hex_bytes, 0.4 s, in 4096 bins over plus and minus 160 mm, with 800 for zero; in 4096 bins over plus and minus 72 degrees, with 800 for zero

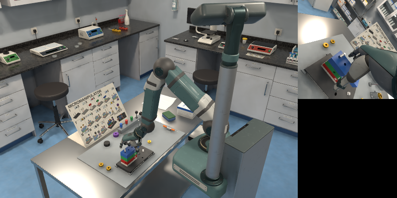R -114 1019 1220, 1 100 8, -90 -3 44, 72, tips 15 -12 123, 15 105 124, 6 44 73. Base. Camera 1125, 0 49 87, 100 0 0

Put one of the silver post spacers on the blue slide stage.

7FC8027C18008008004008008008008008008008007FE810800800800
